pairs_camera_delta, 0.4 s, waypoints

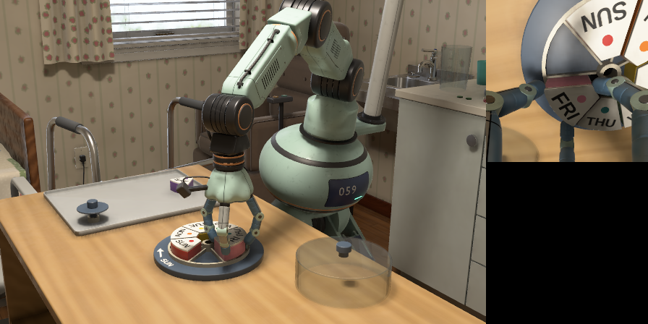R -26 153 1211, 0 96 29, 19 -29 94, 60, tips 0 -36 146, 36 20 147, -32 19 147. Base. Camera 556, 0 -96 -30

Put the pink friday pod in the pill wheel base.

position x=+0 y=+6 z=+2 rotation rx=-0.1 ry=+0.0 rz=+0.0 grip=-15 thumb thumb_x=+0 thumb_y=+1 thumb_z=+0 index index_x=-3 index_y=-1 index_z=+0 middle middle_x=+1 middle_y=+1 middle_z=+0 | base forward=+0 left=+0 turn_left=+0.0
